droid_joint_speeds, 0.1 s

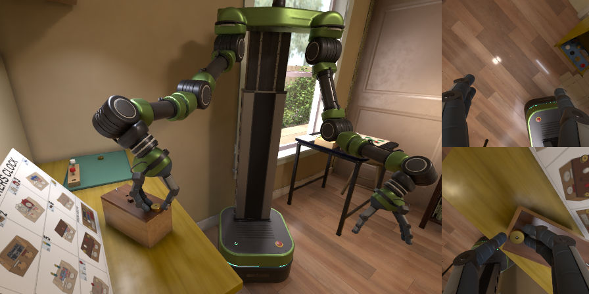R joints 24 56 37 38 -106 74, 703 -424 931, 0 0 -100, -2 -100 0, 27, tips 0 -23 146, 12 22 147, -12 21 147. L joints 16 22 68 41 -100 58, 613 282 767, 22 -6 -97, -25 -97 0, 126, tips 0 75 145, 12 -74 147, -12 -74 147. Torso joints 615. Base. Camera 1159 -273 1258, -94 2 -34, 1 100 3

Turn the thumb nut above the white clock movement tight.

[0.00, 0.00, 0.00, 0.00, 0.00, 0.00, 0.83, 0.000, 0.049, 0.000, 0.000, -0.053, -0.001, 0.000, -0.050, 0.000, 0.00, 0.00, 0.00, 0.00, 0.00, 0.00, 0.00, 0.000, 0.000, 0.000, 0.000, 0.000, 0.000, 0.000, 0.000, 0.000, 0.000, 0.000, 0.000, 0.00]
